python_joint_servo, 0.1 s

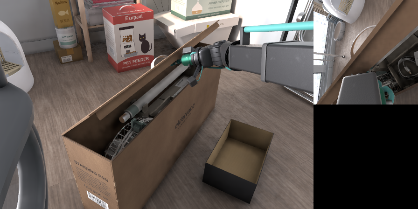R joints -31 70 141 141 77 -43 -53, 705 537 443, 21 89 -40, 67 -43 -61, 40. Torso joints 285. Camera -74 332 839, 77 26 -59, 32 -95 0
arm.servo_j([-0.535, 1.218, 0.141, 0.141, 1.337, -0.748, -0.924])
arm.gripper.move(0.040)
torso.move(0.285)

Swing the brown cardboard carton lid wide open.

arm.servo_j([-0.553, 1.226, 0.145, 0.145, 1.412, -0.737, -0.879])
